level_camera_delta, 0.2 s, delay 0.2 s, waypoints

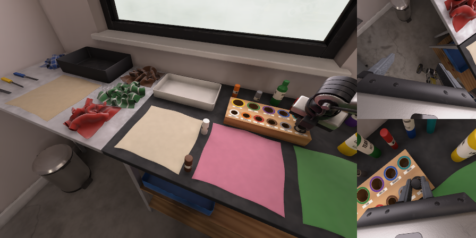R 437 373 346, 38 86 34, 67 0 -74, 23. L -472 230 110, -8 97 25, 95 0 30, 110. Base. Head -8 45. Camera 438, 0 71 71, 100 0 0

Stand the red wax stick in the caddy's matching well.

R500504500500500500513 L500500500500499500500 B500500500
